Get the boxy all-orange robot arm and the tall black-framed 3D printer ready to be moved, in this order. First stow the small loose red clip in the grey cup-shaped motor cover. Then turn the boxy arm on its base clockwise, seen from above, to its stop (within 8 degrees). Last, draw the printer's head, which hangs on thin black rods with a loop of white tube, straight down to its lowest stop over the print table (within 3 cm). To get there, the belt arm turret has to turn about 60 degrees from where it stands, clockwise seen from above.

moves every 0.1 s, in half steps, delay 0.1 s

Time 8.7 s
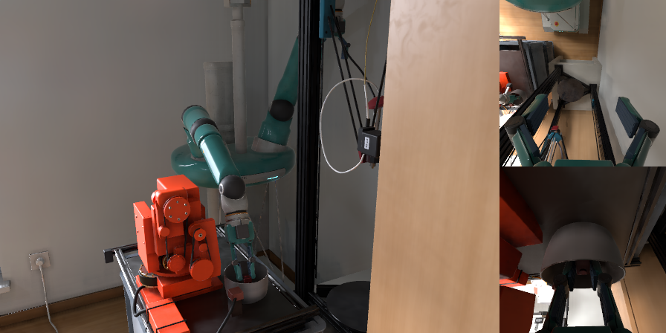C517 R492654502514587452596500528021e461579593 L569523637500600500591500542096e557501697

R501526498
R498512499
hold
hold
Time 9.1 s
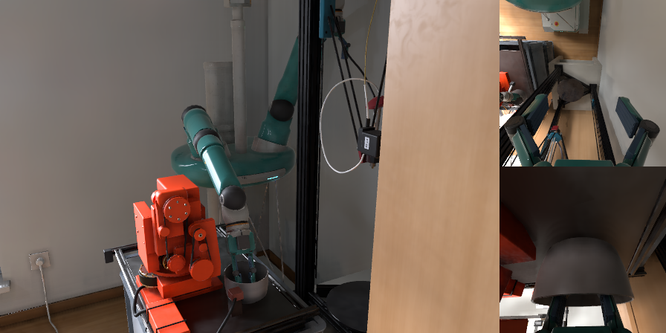C517 R492659501514587452596500528021e462584593 L569523637500600500591500542096e557501697

hold
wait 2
R500496503
hold
hold
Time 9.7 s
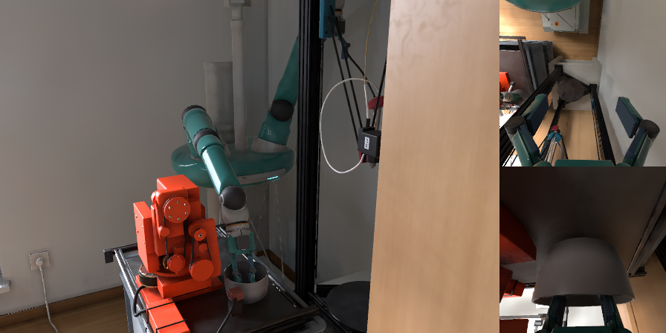C517 R492659501514587452596500528021e462584593 L569523637500600500591500542096e557501697

hold
R500496500500500500513
hold
hold
hold
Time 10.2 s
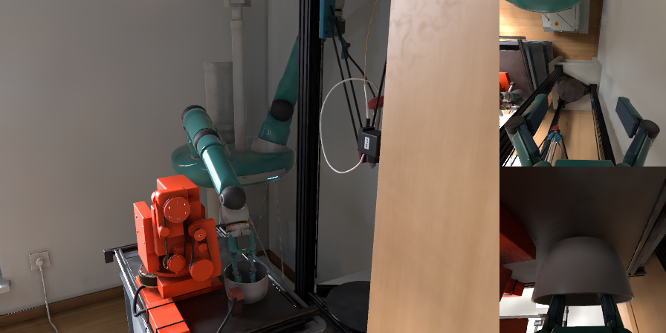C517 R492659501514587452596500528026e462584593 L569523637500600500591500542096e557501697

hold
hold
R498488503
R497470508
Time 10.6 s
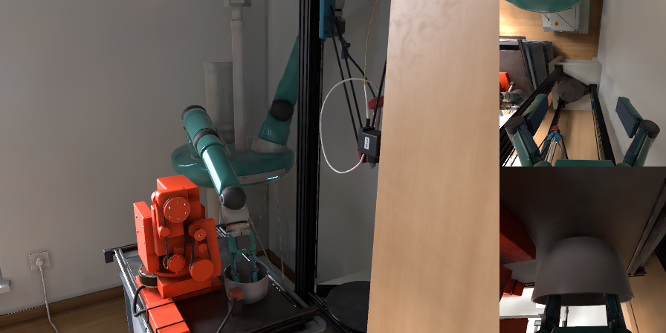C517 R492658501514587452596500528034e461583593 L569523637500600500591500542096e557501697

R497446510
R496428515
R494416518
R495406524
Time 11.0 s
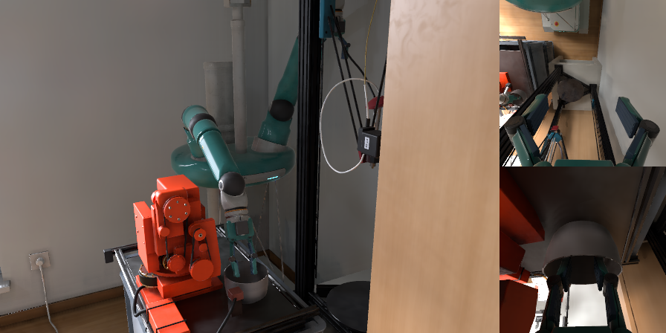C517 R491645504514587452596500528034e458566593 L569523637500600500591500542096e557501697

R496400529
R497400535
R497402540503498500500
R498404543
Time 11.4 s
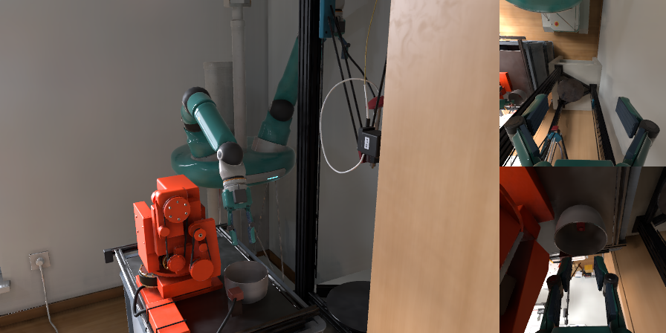C517 R491624511514587452596500528034e453546599 L569523637500600500591500542096e557501697

R499404544502498501500
R498406546503498502500
R495406546
R493408547504496501500
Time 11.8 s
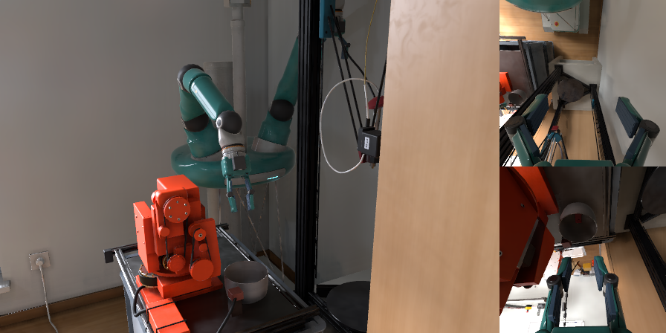C517 R490605520514587453596500529034e449530607 L569523637500600500591500542096e557501697

R492416541
R489430534
R490452523502498501500
R494476511
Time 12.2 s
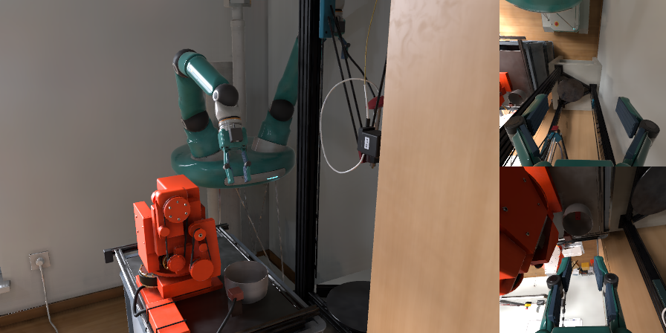C517 R488590528515588454595500531034e446520615 L569523637500600500591500542096e557501697

hold
hold
hold
hold
R487478510503498500540
